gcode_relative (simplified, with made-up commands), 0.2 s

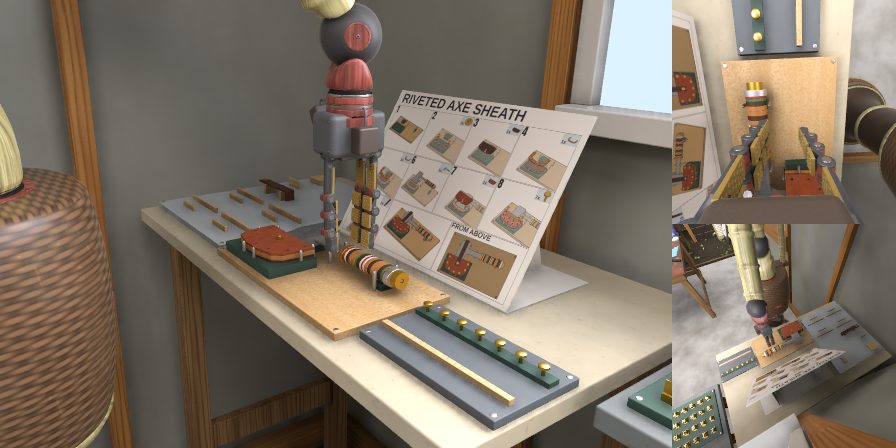R 489 -218 82, 0 1 -100, -100 6 0, 42. Base. Camera -28 -859 371, 58 75 -32, 79 -61 0

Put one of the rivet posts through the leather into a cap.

G91 G1 X7.7 Y-44.2 Z0.0 A0.0 B0.0 C0.0 S19.6
